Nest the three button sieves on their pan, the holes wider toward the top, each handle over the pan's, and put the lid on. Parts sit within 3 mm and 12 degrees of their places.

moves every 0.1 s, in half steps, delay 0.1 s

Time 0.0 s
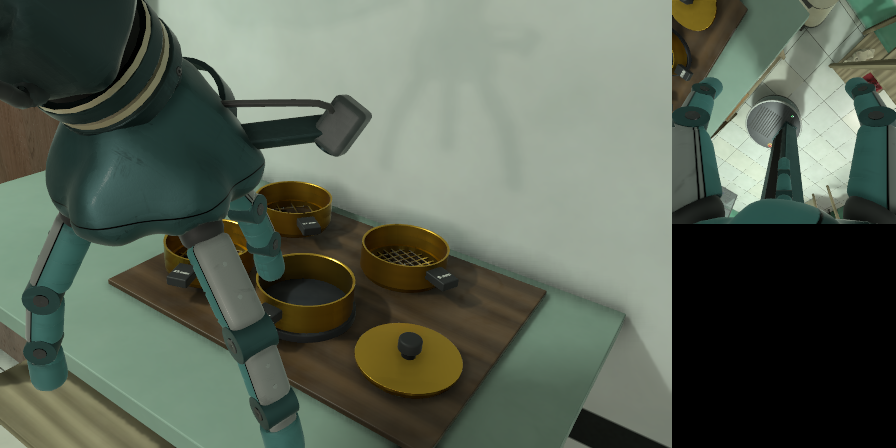C528 R486557322514599506463511408148t500416653i573542653m427542653e416519333

hold
B505500494
B515500480
B526499465
R504502505 B529499460
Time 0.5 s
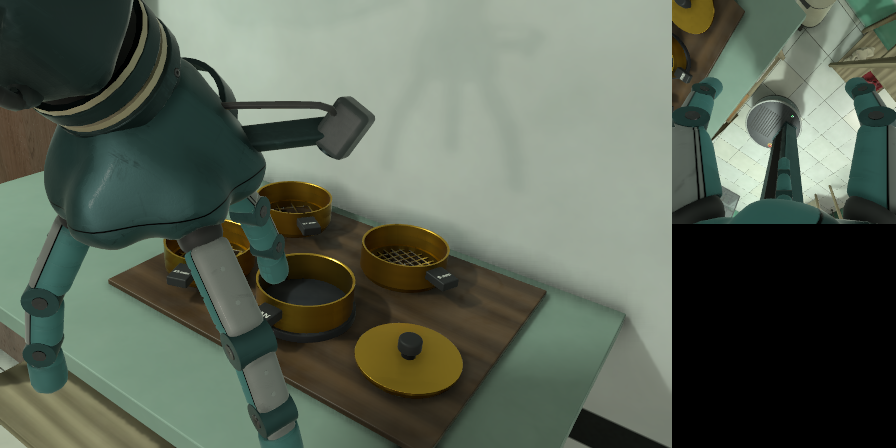C528 R486557321515599506461511409148t500416653i573542653m427542653e417519335

B522499471
hold
R495498494
hold
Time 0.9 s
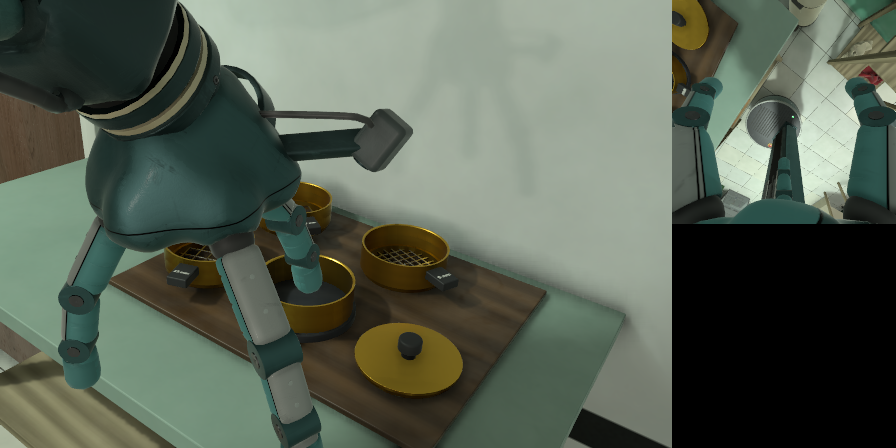C528 R490557321515599504453510412148t500416653i573542653m427542653e421519338

hold
hold
hold
hold
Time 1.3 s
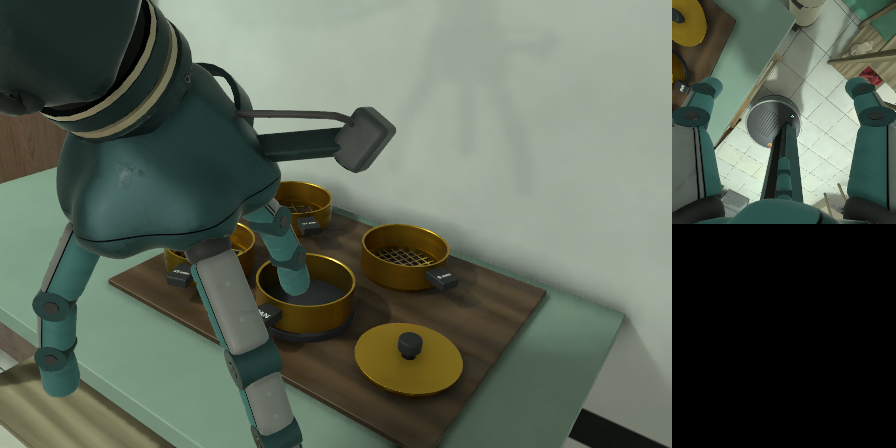C528 R488557318515599505453511412148t500416653i573542653m427542653e420519338

hold
hold
Rt500495498i497498500m498501499
Rt500493497i492495502
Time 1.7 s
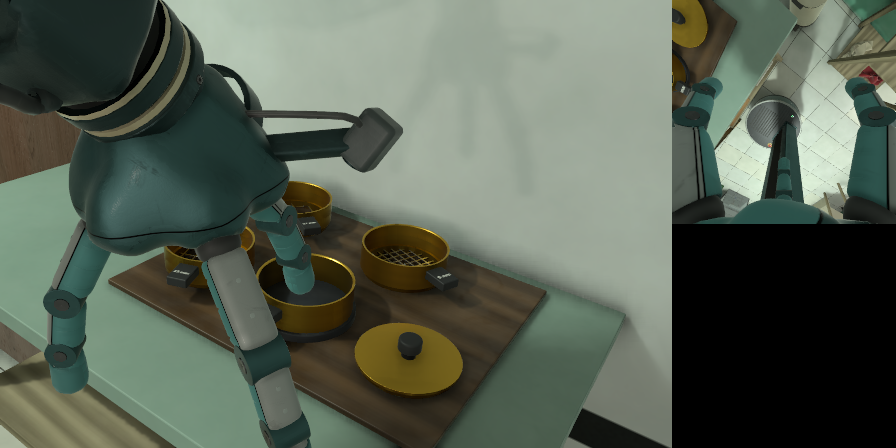C528 R489557319515599504453511412148t500416652i573542653m427542653e420519338

Rt500494497i480488505m498501499
Ri480488504
Ri480488503
Ri480488501
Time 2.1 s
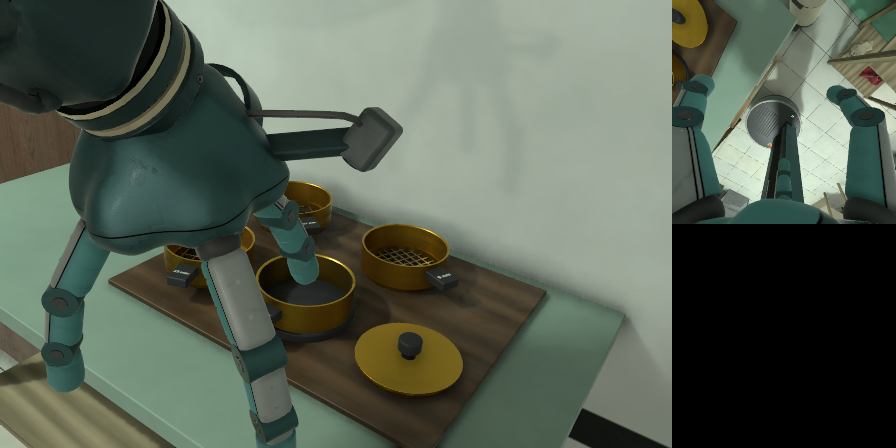C528 R489557320515599504453511412142t500409649i553531657m426543652e420519338

Ri480488499
Ri480488498
Ri480489496
Ri481489494
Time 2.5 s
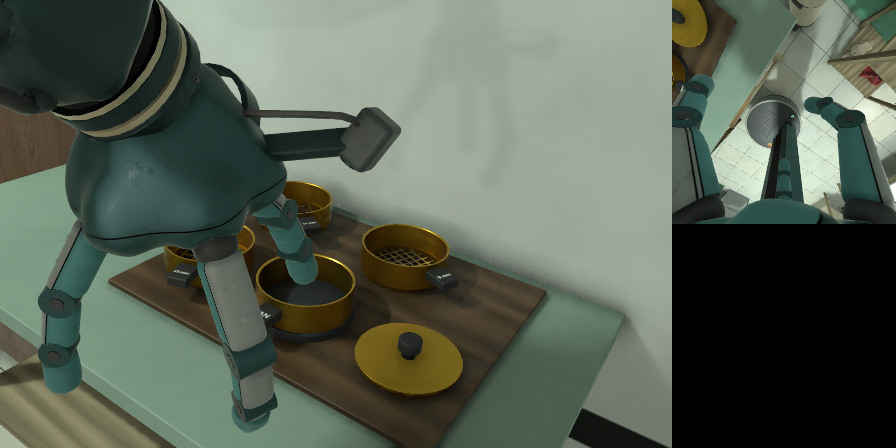C528 R489557319515599504453511412126t500409649i532518657m425543652e420519338

Ri483490494
Ri485491494
R500500503t500499500i487492495
R503498520498494497500t500498500i489494495
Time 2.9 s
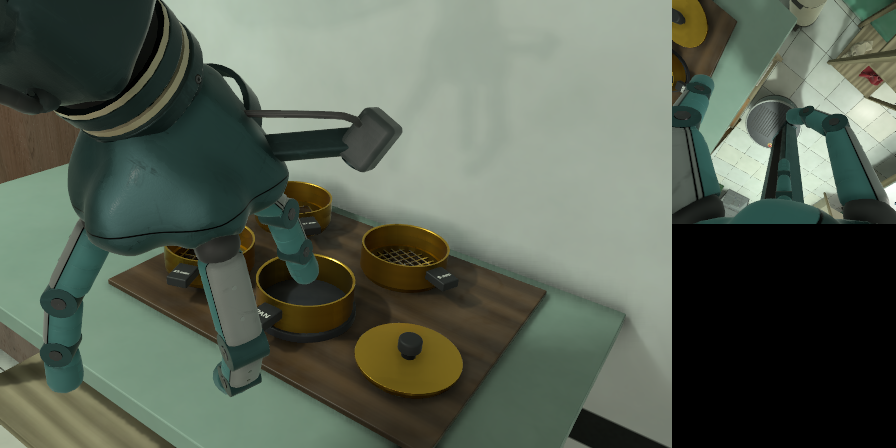C528 R489557319515599504453511412108t500409649i509505649m425543652e420519338

R511498543494488492500
R519498569490482487500t500498499
R523496587490478485500t500498499
R524496598489476483500
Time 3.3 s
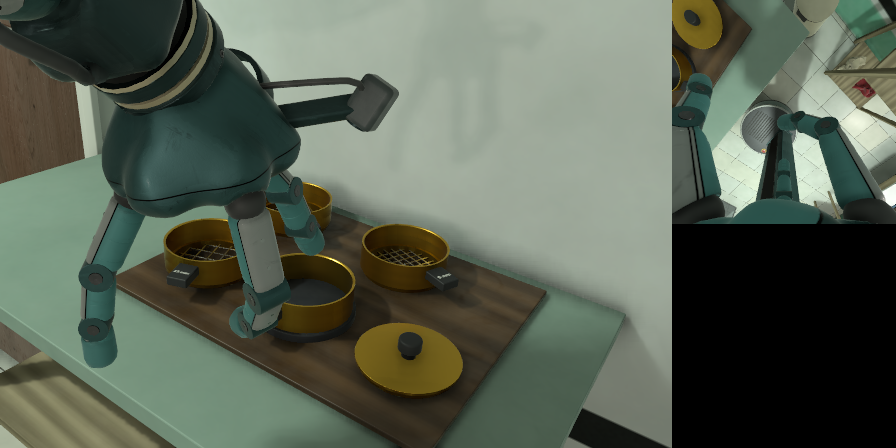C528 R492556330521598501463509407104t500406649i500500646m425543652e419521343

R527496604488474482500
R527496604487472480500t500499500
R527496604487472480500
R527496604488472482500
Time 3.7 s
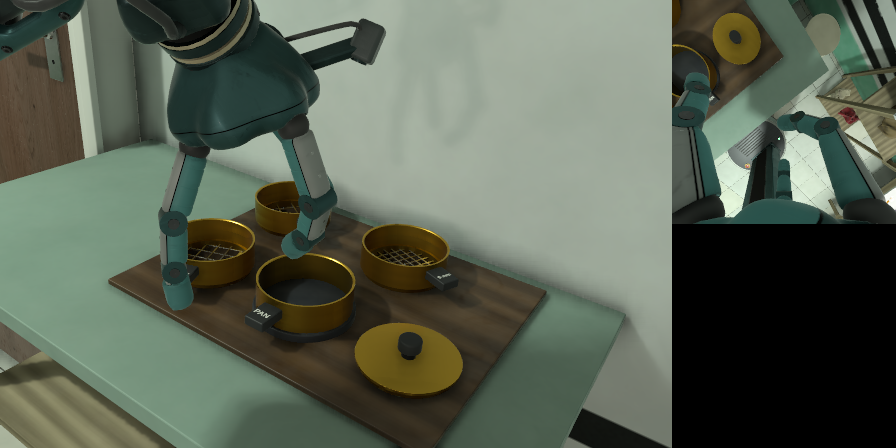C528 R498555351534594497483503402105t500404648i500500645m425543652e417525353

R527496604488472482500
R527496604488472482500
R527496604487472480500
R528496603487474480500
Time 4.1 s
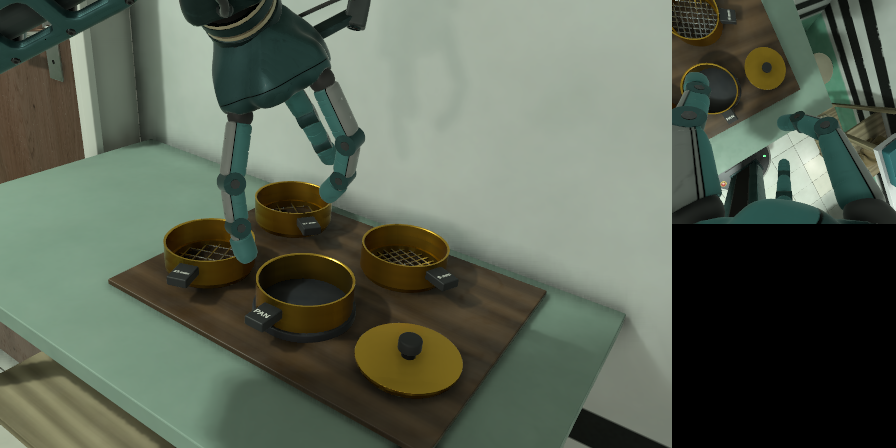C528 R504555371546589496501495400105t500404648i500500645m425543652e416526362

R528496603488474482500
R527496604488472482500
R527496604488472482500
R528496603488472482500
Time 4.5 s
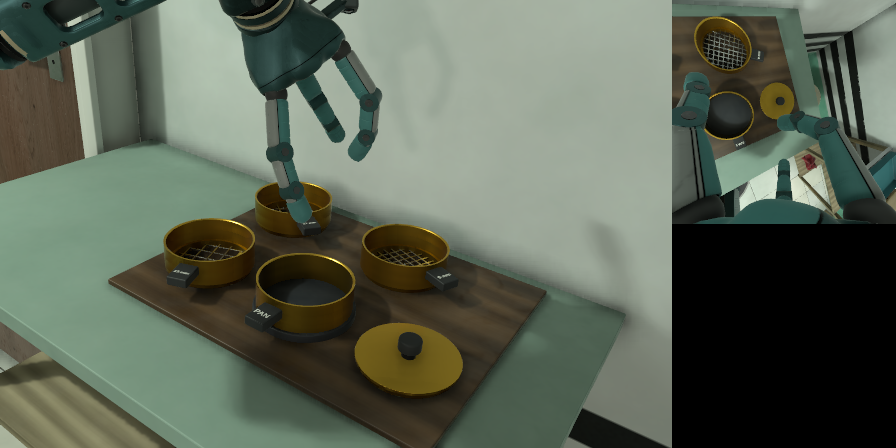C528 R510554393558581498519484403105t500404648i500500645m425543652e418525369

R527496601488472482500
R525496595488474482500
R522496585489476483500
R518496570492480486500
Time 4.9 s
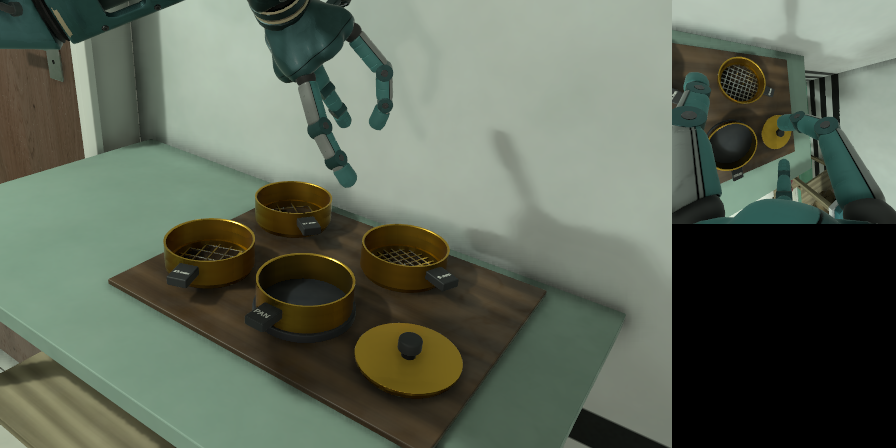C528 R517553415569573503534471411105t500404648i500500645m425543652e422522378

R515498554494484489500
R510498535498490494500
R506498521499494496500
R502500509
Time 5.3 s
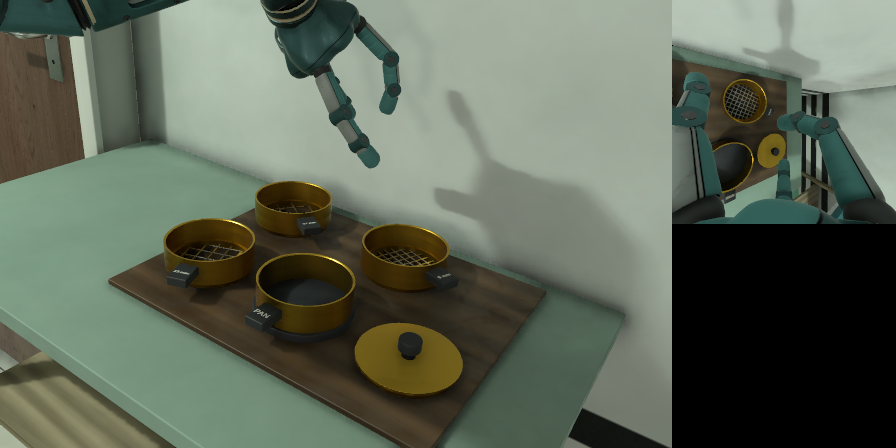C528 R520552428574567508542463417105t500404648i500500645m425543652e425519383

R500500503
hold
hold
R500504500
R500514500e500514500
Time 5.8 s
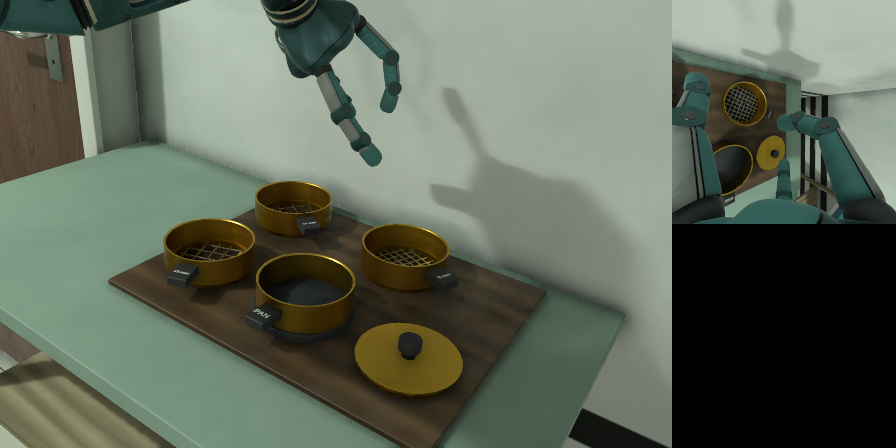C528 R521552429574567508542463417105t500404648i500500645m425543652e426519383

R500528500e501530502
R500542500e500542500
R500552500e500544500
R500554500e499544498
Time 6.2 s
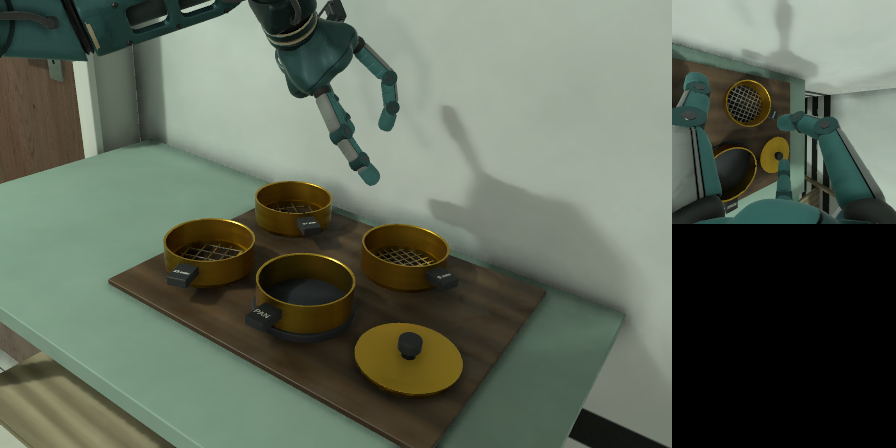C528 R521559429574567508542463417105t500404648i500500645m425543652e426524383

R500546500e500542500
R500540500e500542500
R500538500e500542500
R500540500e500542500
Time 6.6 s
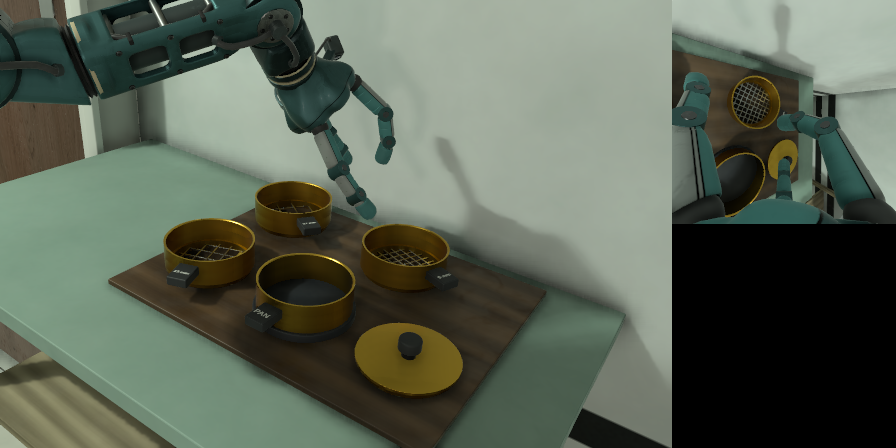C528 R521569429574567508542463417105t500404648i500500645m425543652e425533383

R500540500e500542500
R500542500e500542500
R500542500e500542500
R500534500e501542502
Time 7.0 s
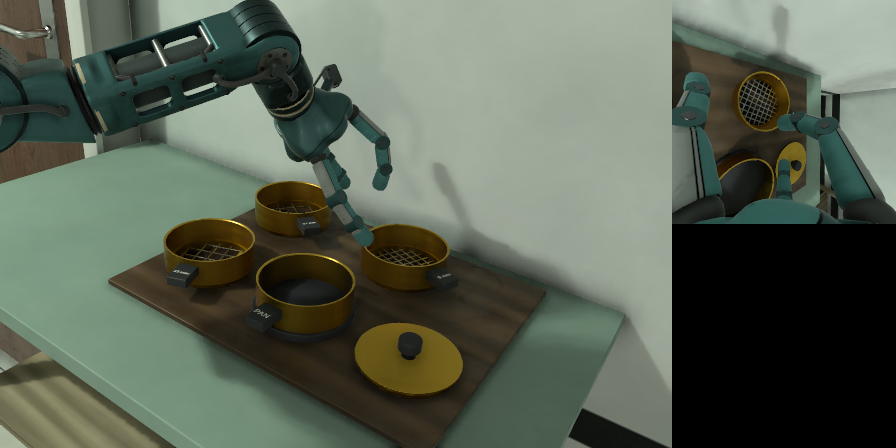C528 R521578429574567508542463417105t500404648i500500645m425543652e425542383

R500520500e501534502
hold
hold
hold
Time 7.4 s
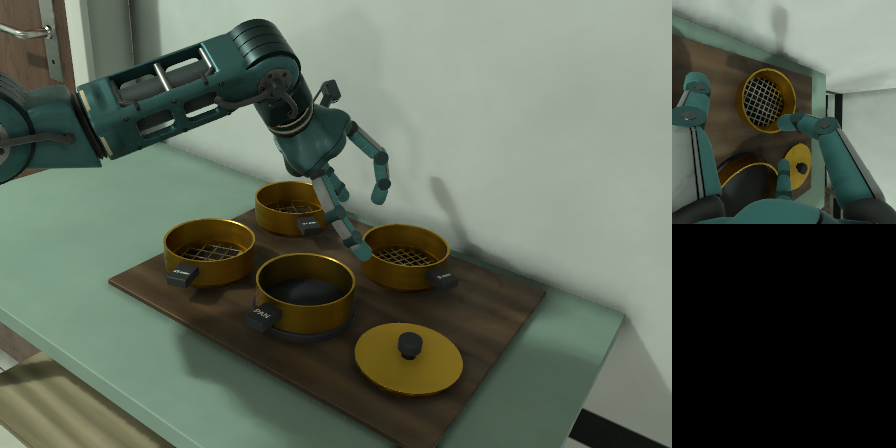C528 R521582429574567508542463417105t500404648i500500645m425543652e426549383

hold
hold
R517506502
R535512505498500501500
R552518507
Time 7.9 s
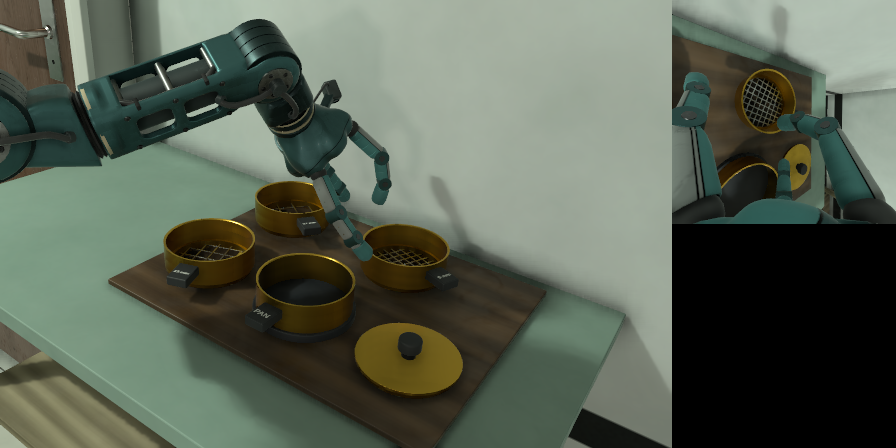C528 R522582429574567508542463417105t500404648i500500645m425543652e427548384

R555524508
R549526507
R537526504
R521532501
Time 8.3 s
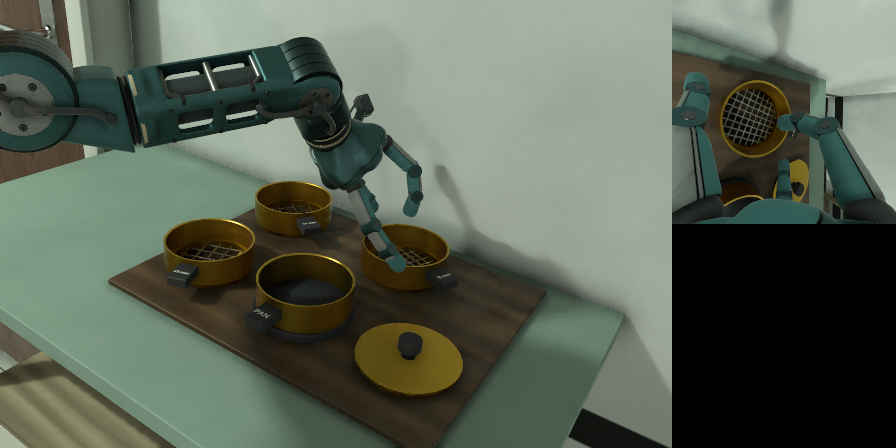C528 R532586430574567508542463417105t500404648i500500645m425543652e436540386

R510536500
R503532500
R500522500
R500510500
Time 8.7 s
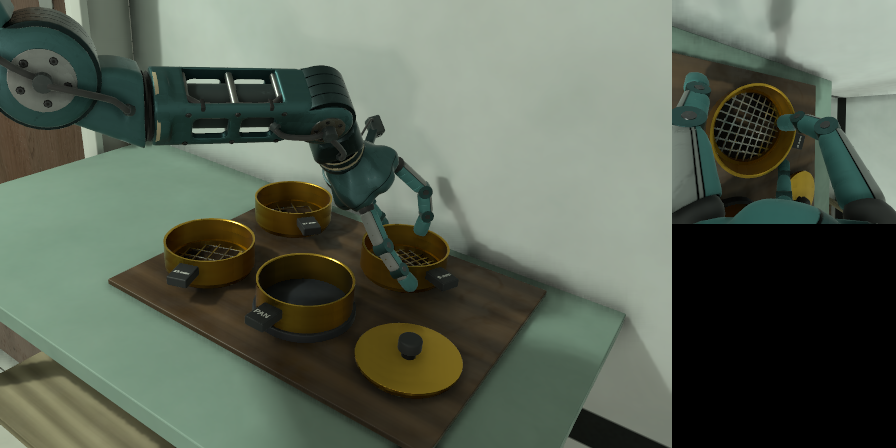C528 R536594430574567508542463417105t500404648i500500645m425543652e440536388

hold
R498500501
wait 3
Rt500513503m506497501
Rm520489506
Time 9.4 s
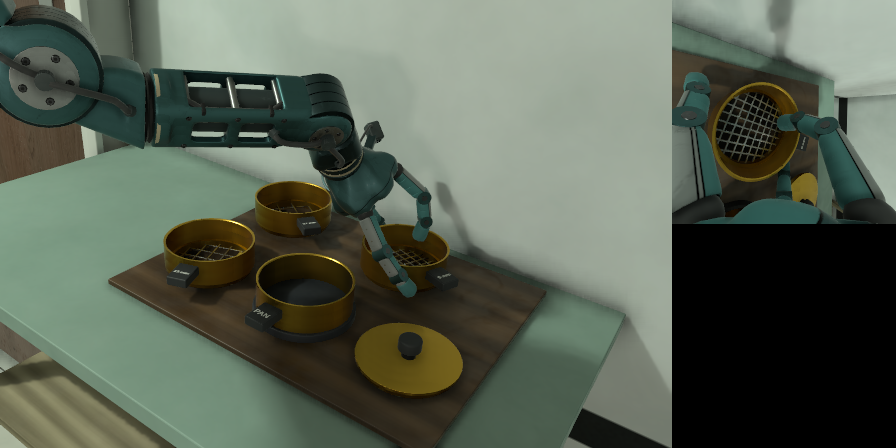C528 R536595431574567508543463418105t500404648i500500645m425543652e441536388

Rt500514503m520488506
Rt500514501m520488504
R500500500t500512501m520488502
Rt500515501m521488501
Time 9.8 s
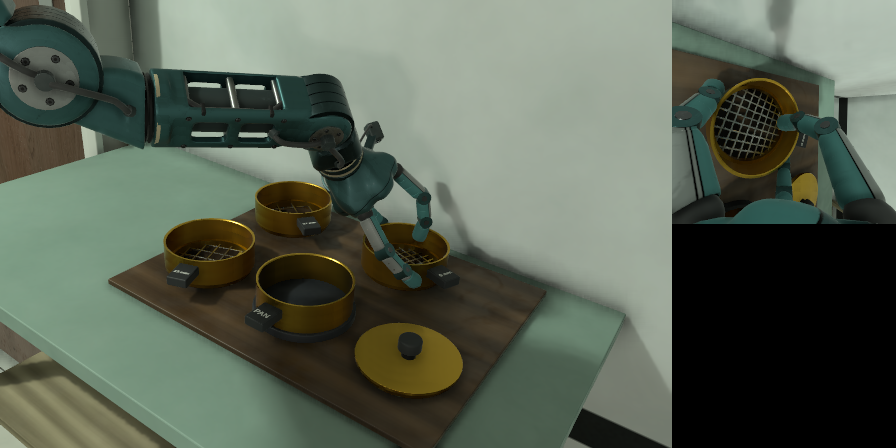C528 R536595430574567508543463418082t500419651i500500645m441534657e441536388

Rt500516503
Rt500519504
Rt500521506
Rt500519506
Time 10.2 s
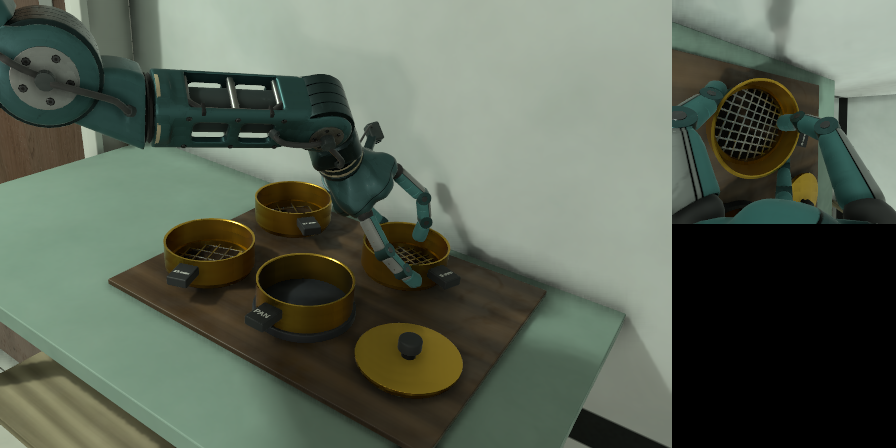C528 R536595430574567508543463418080t500422651i500500645m442534657e441536388

Rt500518506
hold
R499498498
R498482497500504500500
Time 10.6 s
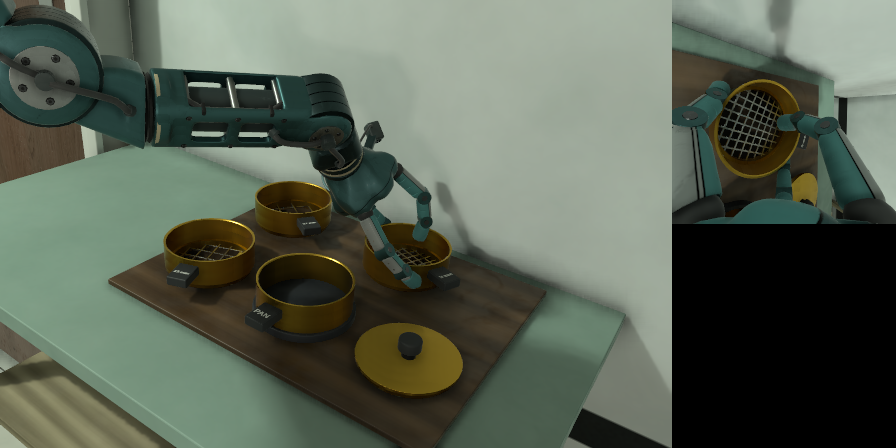C528 R536595431574567508543463418081t500424654i500500645m439535656e441536388

R494466492500512500500
R489458486500520500500
R484462480500528500500
R483466475500534500500
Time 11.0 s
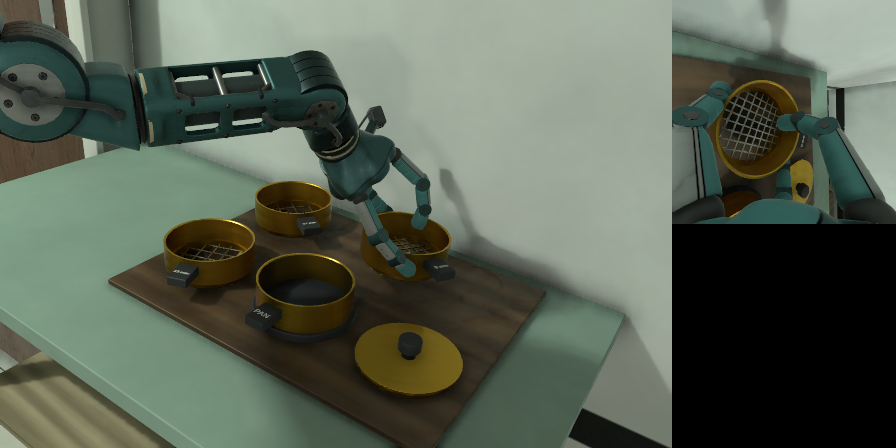C528 R534589428574567500534463414081t500424654i500500645m439535656e437539387

R483470475500536500500
R482476474500536500500
R482476474499536498500
R480480475499536498500
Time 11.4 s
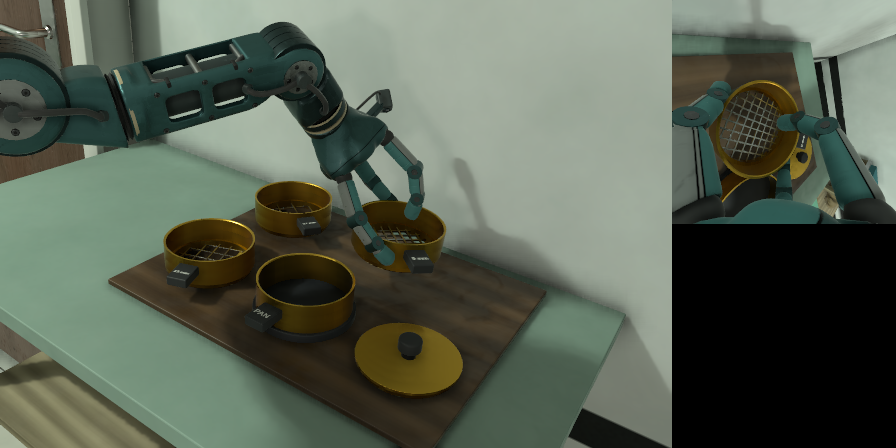C528 R531583423572567483513463408081t500424654i500500645m439535656e432543388

R482482474500536500500
R482488474500536500500
R483490475500536500500
R483494475500536500500
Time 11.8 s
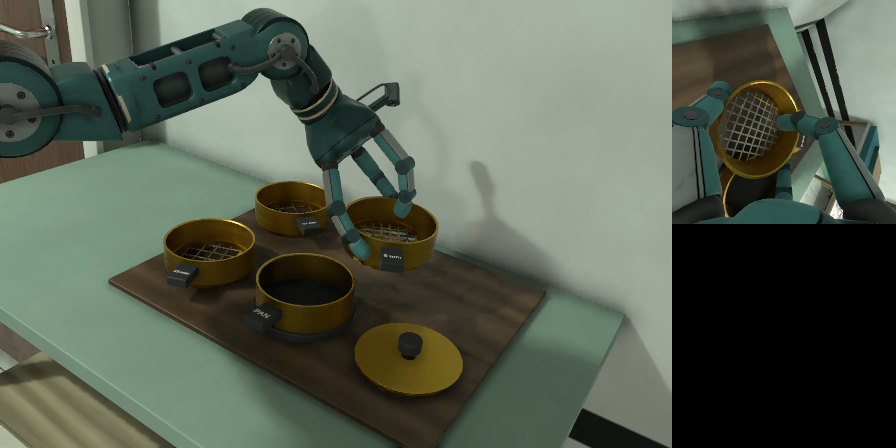C528 R526580416564567463486463408081t500424654i500500645m439535656e429544390

R483494472498536501500
R483496472498536501500
R483496472500536500500
R483496475500536500500
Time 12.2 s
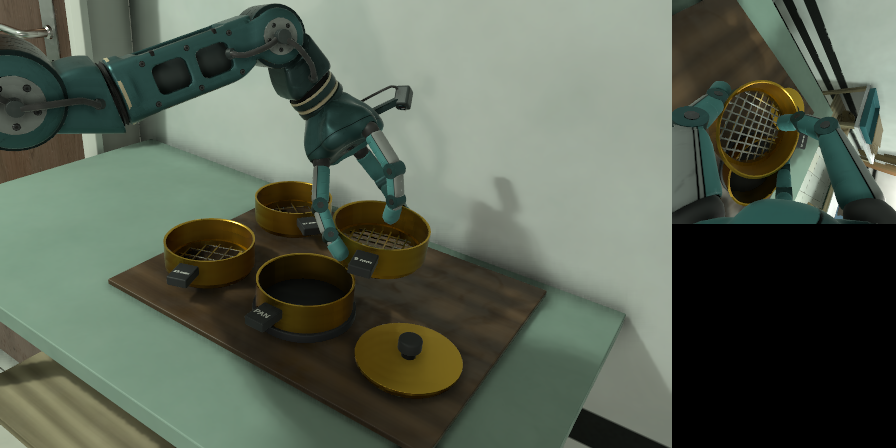C528 R522579409552567447462462415081t500424654i500500645m439535656e429544392

R484496477500534500500
R487498480500528500500
R488500482498524501500
R492498486498518501500
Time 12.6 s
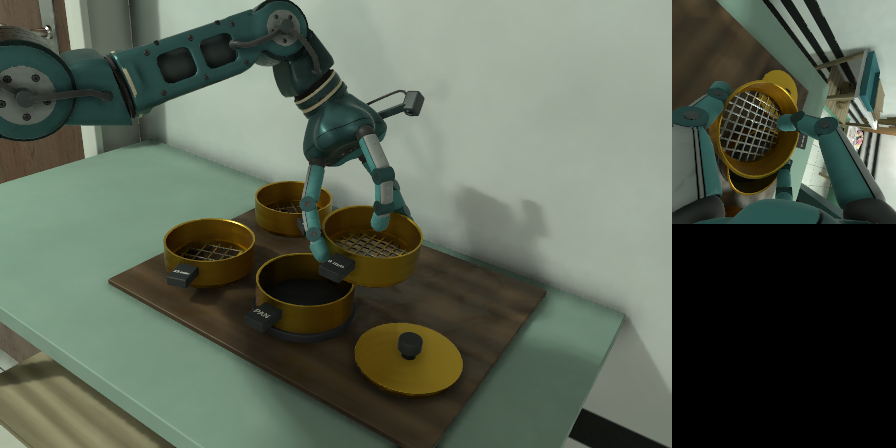C528 R519579404538567437444462426081t500424654i500500645m439535656e431542394

R495496491500512500500
R495498494500506500500
R496498495500504500500
hold
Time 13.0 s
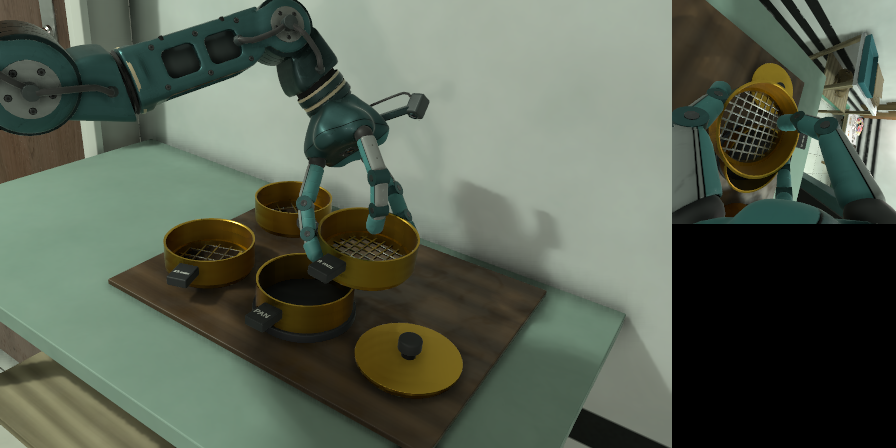C528 R518578402533567433438462431081t500424654i500500645m439535656e432541395

hold
hold
R476500499
R450502499497500500500
R435504498
